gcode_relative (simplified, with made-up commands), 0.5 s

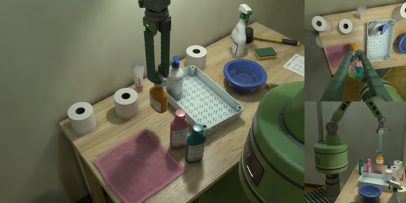R 457 -304 293, -1 -1 -100, -80 -60 1, 20. Camera 469 472 942, 1 -70 -71, -100 1 -2

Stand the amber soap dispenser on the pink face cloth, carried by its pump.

G91 G1 X74.8 Y81.9 Z-36.7 A0.0 B0.0 C0.0 S0.0
